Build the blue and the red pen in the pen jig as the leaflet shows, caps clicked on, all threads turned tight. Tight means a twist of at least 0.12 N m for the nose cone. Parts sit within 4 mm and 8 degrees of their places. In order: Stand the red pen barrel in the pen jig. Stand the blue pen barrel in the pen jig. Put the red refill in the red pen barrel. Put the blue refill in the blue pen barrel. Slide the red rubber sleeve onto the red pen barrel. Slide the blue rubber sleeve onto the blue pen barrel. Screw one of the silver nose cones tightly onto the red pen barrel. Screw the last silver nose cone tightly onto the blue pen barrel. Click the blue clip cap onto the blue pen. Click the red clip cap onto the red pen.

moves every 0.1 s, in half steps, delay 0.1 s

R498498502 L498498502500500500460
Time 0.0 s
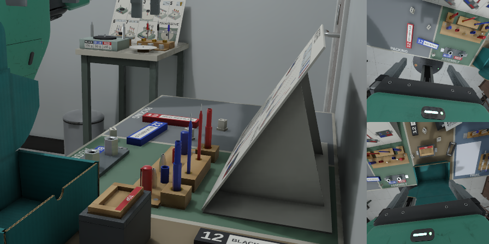C517 R459508391500600500476500403110e377473351 L478518501500600500475500403110e495477592

R498498500 L506502497500500498460
R495498497e503510495 L514508487500500498460
R494498491e503518493 L532518472499500496460
R493498485e501520492 L551528454499502492460
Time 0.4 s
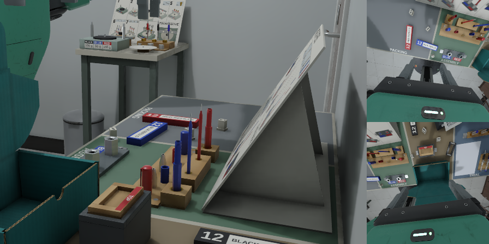C517 R458508390500600500476500403110e377475350 L482520498501600500475500403045e496478589

R493498481 L563536444496502491480
R492498479 L568540439496502489500
R491498481 L569546441496502489500
R491498483 L565550444498502488500
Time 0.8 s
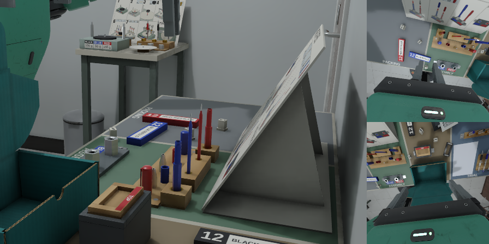C517 R457508385500600500476500403110e375479348 L496528484508600498474500404025e500483579

R493498485 L559558447498502488500
R494498489 L556566449496500489500e512530455
L547574457496500491500e512536463
L539580469496502491500e511540470
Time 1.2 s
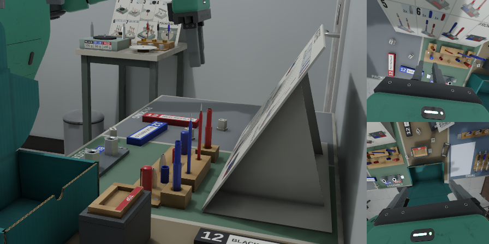C517 R456508382500600500476500403110e374480348 L508542473515599496473500404025e503489569

L527572479496502491500e508536478
L514550489497502492500
L503526495
L498510500500500498500
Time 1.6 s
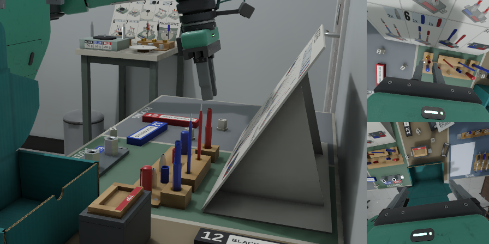C517 R456508382500600500476500403110e374480348 L512554469520598494472500404025e504495566

hold
hold
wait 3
R497496505 L497496505
hold
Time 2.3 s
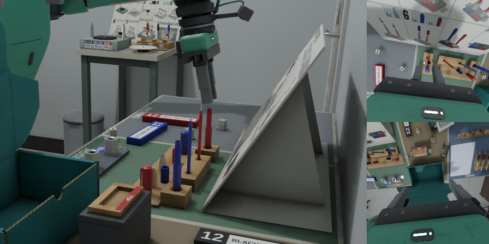C517 R456508383500600500476500403110e374480348 L512554469520598494472500404025e504495566

hold
hold
L500510500
L500524498
L497544496498502500500
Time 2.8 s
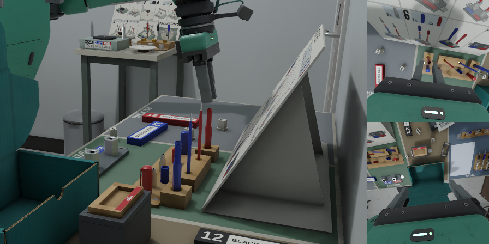C517 R456508383500600500476500403110e374480348 L512556469520598494472500404025e504496566

L497558496
L498556500
L498544502e503522491
L498526502e501508494
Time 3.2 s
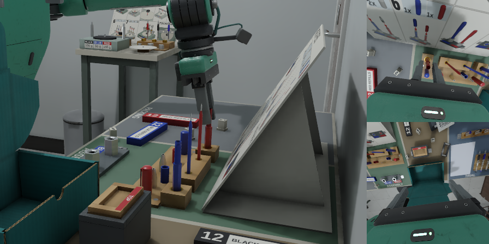C517 R456508383500600500476500403110e374480348 L512567468520598493471499404025e505503565

L498514502e501508494
hold
hold
hold
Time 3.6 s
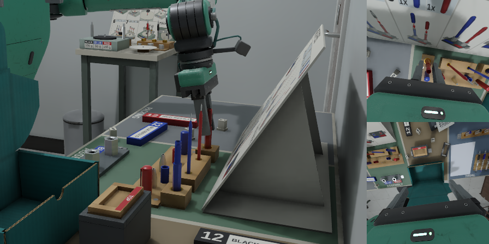C517 R456508383500600500476500403110e374480348 L512570468520598493471499404025e505503565

L498498502500500500476
hold
hold
hold
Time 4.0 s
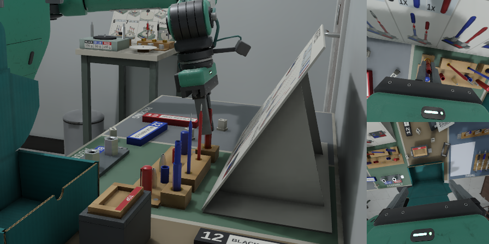C517 R456508383500600500476500403110e374480348 L512570468520598494471500404011e505503565

L498490502
L498474502
L498450502
L498430502
L487430496
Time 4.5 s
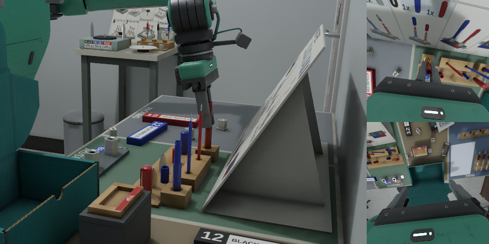C517 R456508383500600500476500403110e374480348 L512563468520598493471499404011e505499565

L465450486e494466481
L437468475
L412482465
R498496502 L399490459
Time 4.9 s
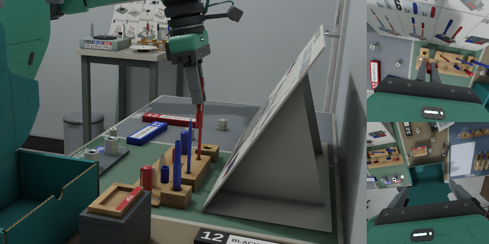C517 R456508383500600500476500403110e374480348 L503554464520598494471500404011e504493559

L397498458
L395502458
L395506460e487494425
L397510460e482494420
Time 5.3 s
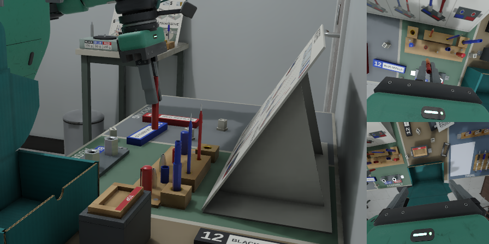C517 R456508383500600500476500403110e374480348 L480554455520598494471500404011e501492544

L399516459498500500500e480500420
L417520466
L444522480
L468516492
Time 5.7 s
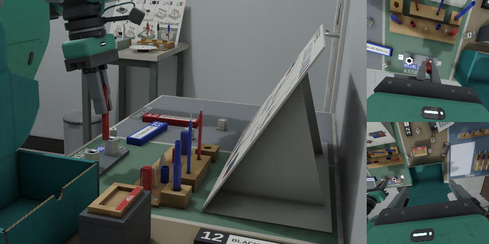C517 R456508383500600500476500403110e374480348 L461558447520598494471500404011e497492530

hold
hold
hold
hold
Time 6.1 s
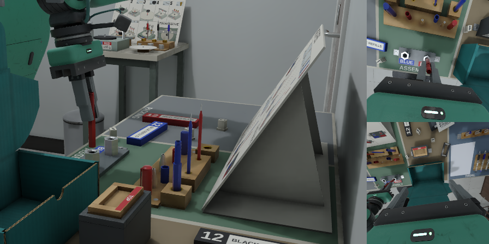C517 R456508383500600500476500403110e374480348 L459559447520598494471499404011e497493529

L498506502
L498512502
L498512502
L498510502
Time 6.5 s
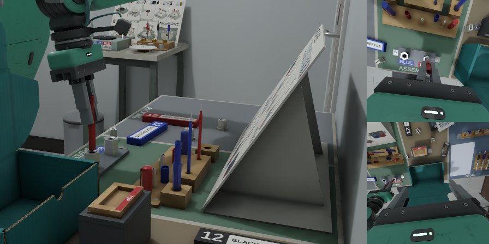C517 R456508383500600500476500403110e374480348 L459562447520598494471499404011e497494528

L498510502
L498510502
L498506502
hold
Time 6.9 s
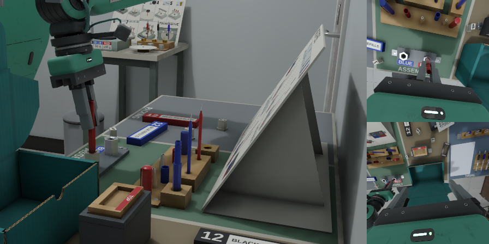C517 R456508383500600500476500403110e374480348 L459564447520598494471500404011e497495528

hold
hold
L498514502
L498528502
L498530502
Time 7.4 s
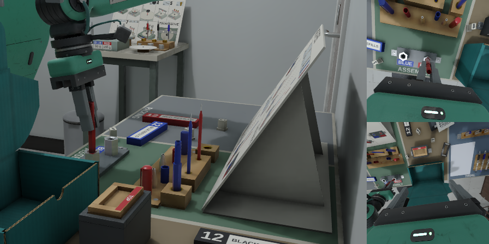C517 R456508383500600500476500403110e374480348 L459566447520598494471499404011e498497528

L498520502
L498510502
L498504502500500500513
L498500502
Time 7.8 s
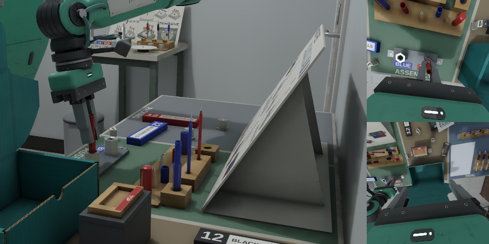C517 R456508383500600500476500403110e374480348 L459570447520598494472499404013e498499527

hold
hold
L498494502
L498480502
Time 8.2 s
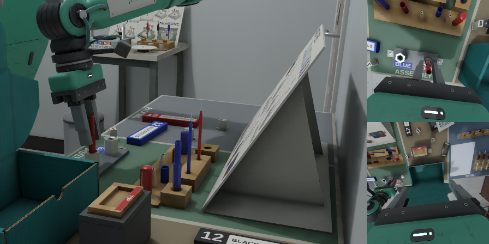C517 R456508383500600500476500403110e374480348 L459570447520598494472500404024e498499527

L498462502
L500440502e494464503
L504428499
L523436484
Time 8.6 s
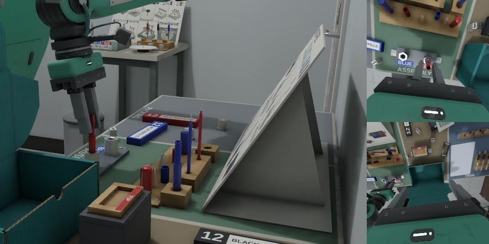C517 R456508383500600500476500403110e374480348 L459561447520598494471500404024e497492529

L549456467
L572474450
L585486440
L590496437
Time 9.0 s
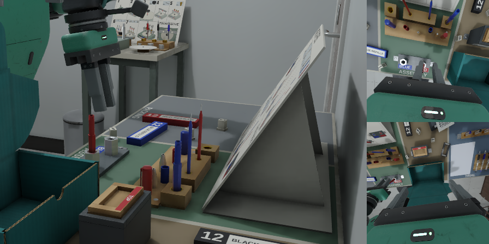C517 R456508383500600500476500403110e374480348 L471552438519598494471500404024e496492527

L590502437e487514464
L589508439e484516458
L583514442e482520455
L561518456e485524460
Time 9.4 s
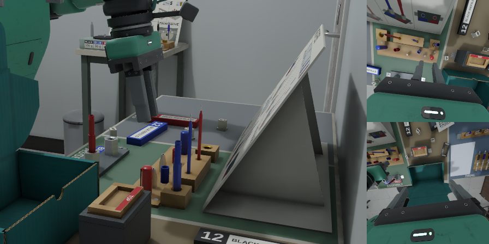C517 R456508383500600500476500403110e374480348 L490553424519598494472500404024e493495519

L538516473500500498500
L516510489
hold
hold
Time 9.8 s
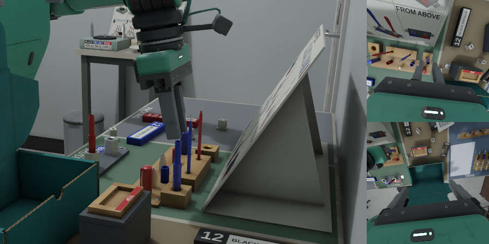C517 R456508383500600500476500403110e374480348 L497556418519598494472500404024e492498515

L498498502
L498502502
L498516500
L498534500500502500500
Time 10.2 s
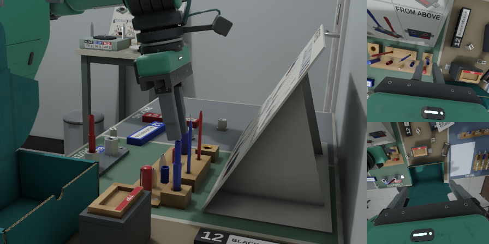C517 R456508383500600500476500403110e374480348 L497557418520598494472500404024e492499515

L498554502
L498562502
L498546502
L498526502e497510494
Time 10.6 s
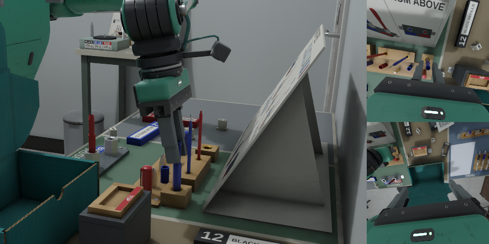C517 R456508383500600500476500403110e374480348 L497569418519598494471500404024e492506515

L498510502e497500496
Le497502496
hold
hold
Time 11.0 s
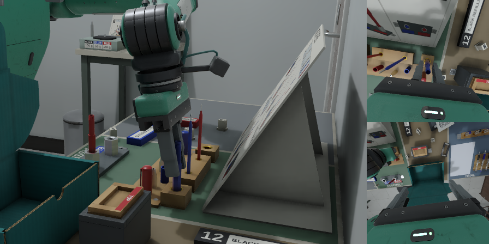C517 R456508383500600500476500403110e374481348 L497571418520598494471500404024e492506514

hold
L498498502500500500476
hold
hold
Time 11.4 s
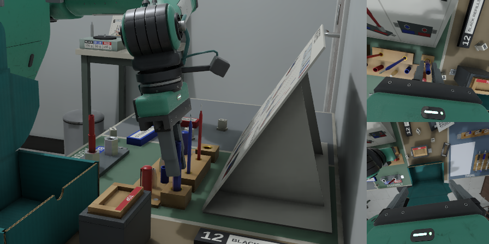C517 R456508383500600500476500403110e374481348 L497571418520598494471500404011e492505514

hold
L498496502
L499480504
L499460504
L498440502
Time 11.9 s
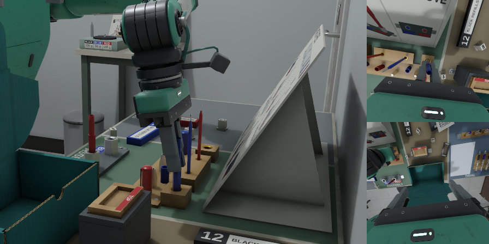C517 R456508383500600500476500403110e374481348 L498567418520598494471500404011e492503515

L495428505
L484438523
L468458546
L454476569e524476557
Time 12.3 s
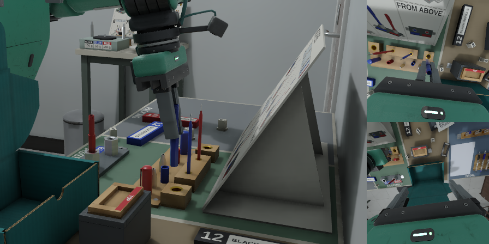C517 R456508383500600500476500403110e374481348 L494555423520598494471500404011e494497520

L440488586e526476564
L433496593e525484569
L432500596e520488566
L433504593
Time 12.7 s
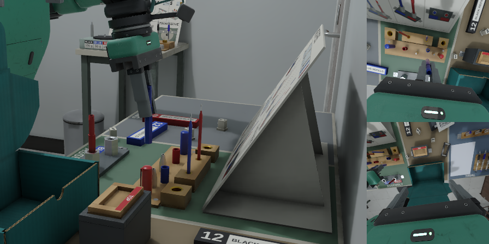C517 R456508383500600500476500403110e374480348 L481554441520598493470499404011e499492534

L433510593
L435516591
L440522586
L455524565
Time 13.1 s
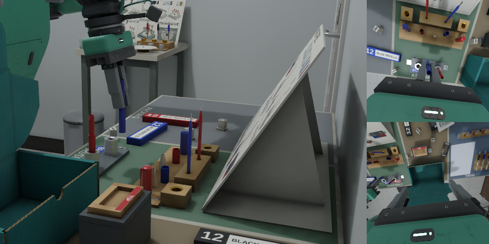C517 R456508383500600500476500403110e374480348 L468557461520598494471500404011e502492546

L471520540
L483512519e504502509
L493504507e500498502
Le500498500
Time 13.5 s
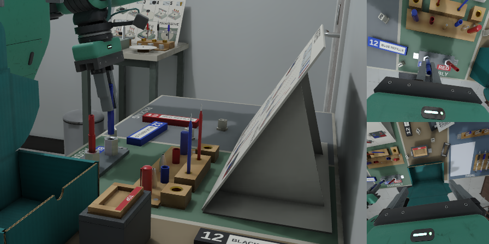C517 R456508383500600500476500403110e374480348 L464560466520598494471500404011e502493548

hold
L498500502498500500500
L498504502
L498508502
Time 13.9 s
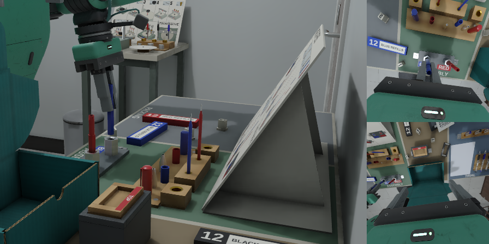C517 R456508383500600500476500403110e374480348 L464561466519598494471499404011e502493548

L498510502
L498510502
L498510502
L498508502
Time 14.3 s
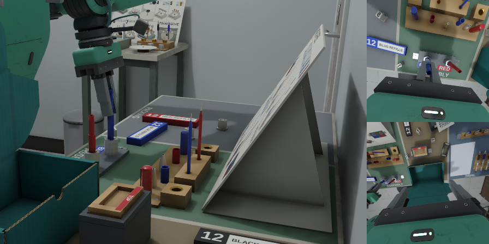C517 R456508383500600500476500403110e374480348 L465563466519598493471499404011e503495548

L498504502
hold
hold
L498514502
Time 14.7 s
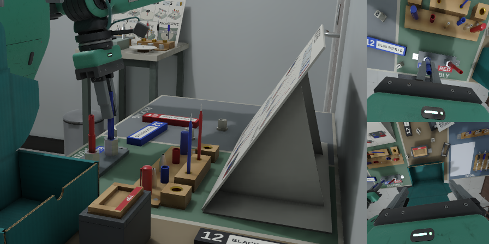C517 R456508383500600500476500403110e374480348 L465564466520598493471499404011e503495548

L496530503
L496530503
L496522503
L496512503
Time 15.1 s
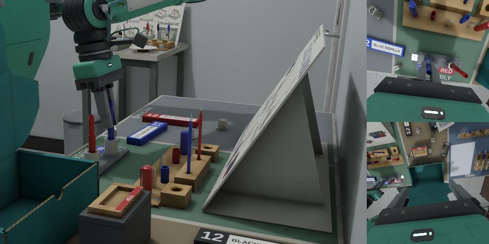C517 R456508383500600500476500403110e374480348 L465570466520598493471499404011e503499547

L498504502500498502513
hold
L496498503500500500500
L498498502
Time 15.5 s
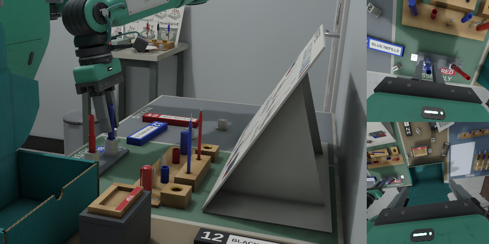C517 R456508383500600500476500403110e374480348 L464570466520598494471500404024e503499547

L498496502
L500482502
L500464502498500500497
L500438502
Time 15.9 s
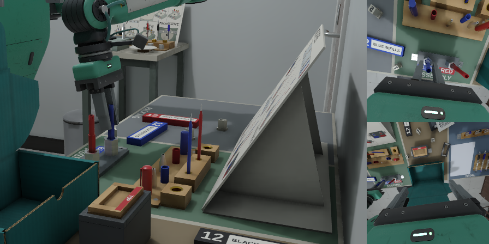C517 R456508383500600500476500403110e374480348 L465567466519598493471499404021e503497547

L504420501500500500500e494454513
L525420493e492454514
L552436485
L577454478
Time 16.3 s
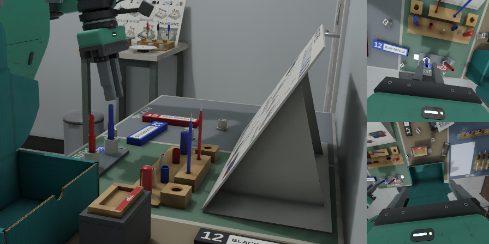C517 R456508383500600500476500403110e374480348 L470551464519598493471499404021e502489551

L595466473
L600480470
L600490470
L598500470e502512487
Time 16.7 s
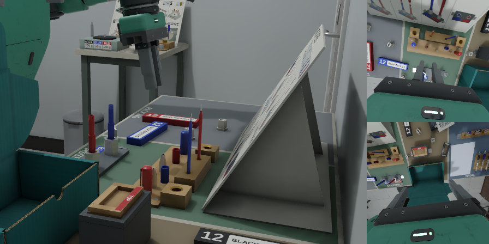C517 R456508383500600500476500403110e374480348 L491546457519598493471499404021e502490552

L591508474e500512480
L568514482e501514484
L541514489500500498500
L517508495
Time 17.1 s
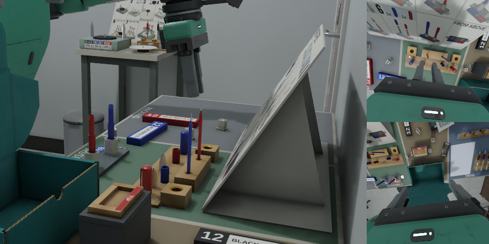C517 R456508383500600500476500403110e374480348 L507549452519598493471499404021e502492549

hold
L498500502
hold
hold
hold
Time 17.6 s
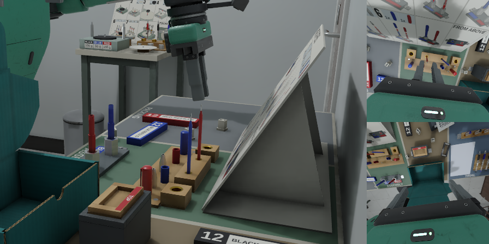C517 R456508383500600500476500403110e374480348 L507549451520598493471499404021e502493549

L498510502
L498524502
L498536502
L498538502
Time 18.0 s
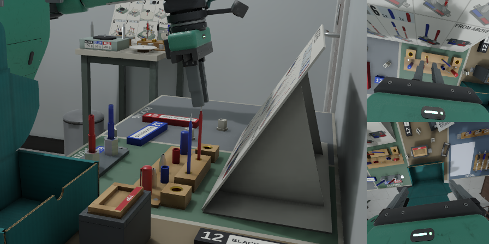C517 R456508383500600500476500403110e374480348 L507554452520598493471499404021e503495549

L498528502
L498516502
L498506502
L498502502
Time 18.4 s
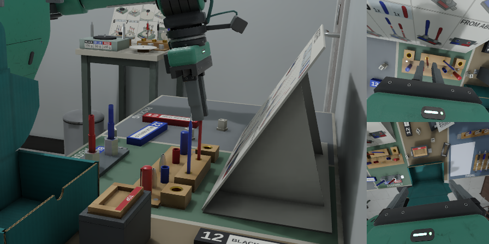C517 R456508383500600500476500403110e374480348 L507559451520598493471499404021e503498549

hold
L498498502500500500479
L498498502
hold
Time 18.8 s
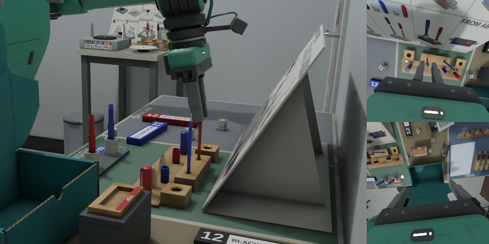C517 R456508383500600500476500403110e374480348 L507559451520598493471499404005e503498549

hold
L498490502
L498478502
L498454502
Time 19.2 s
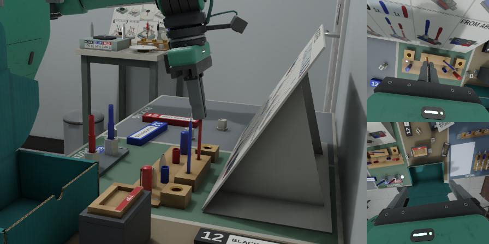C517 R456508383500600500476500403110e374480348 L507557451520598493471499404004e503497549

L498428502e492458501
L490416502
L473418499
L449430497
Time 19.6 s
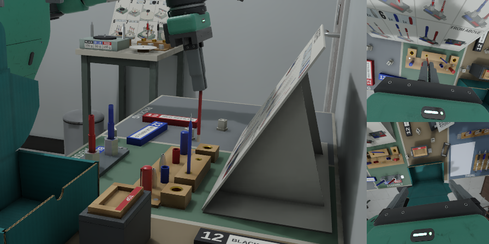C517 R456508383500600500476500403110e374480348 L505541451520598493471499404004e501488549

L428442495
L411454492
L405464491e484468470
L403474491e484472468
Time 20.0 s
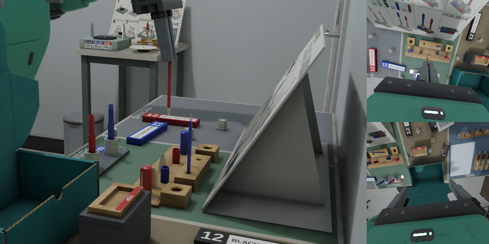C517 R456508383500600500476500403110e374480348 L487531449520598494471500404004e498481544

L401482491e483478464
L401490491e483482460
L405498491
L422506494
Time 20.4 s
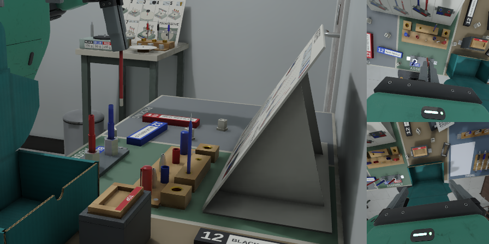C517 R456508383500600500476500403110e374480348 L466529448520598494471500404004e495476536

L446510495
L471508499
L488504502
hold
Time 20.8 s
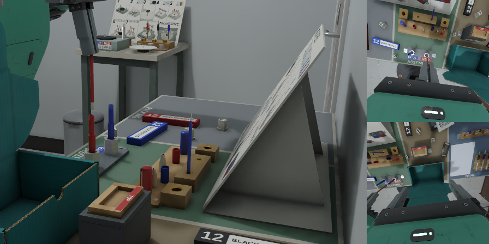C517 R456508383500600500476500403110e374480348 L459531447520598494471500404004e493476532

hold
hold
L498504502
L498508502
L498510502
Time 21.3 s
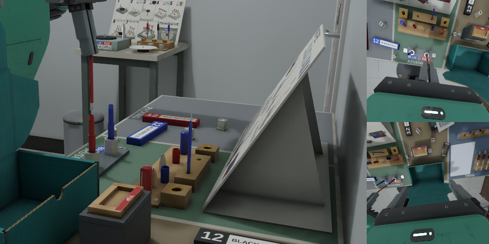C517 R456508383500600500476500403110e374480348 L459532447519598494471500404004e493477532

L498508502
L496508503
L496506503
L498504502
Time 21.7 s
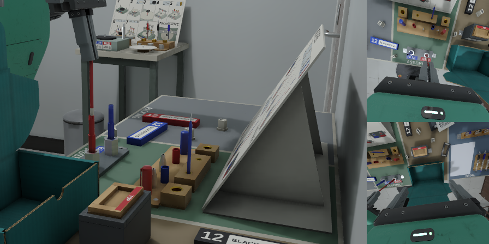C517 R456508383500600500476500403110e374480348 L459534447519598494471500404004e494478532

hold
hold
hold
L498516502
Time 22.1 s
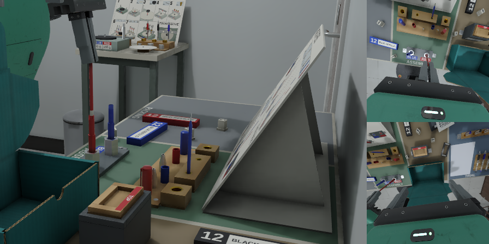C517 R456508383500600500476500403110e374480348 L459534447519598494471500404004e494478532

L498538502
L498560502
L496572503
L497574505e509536492
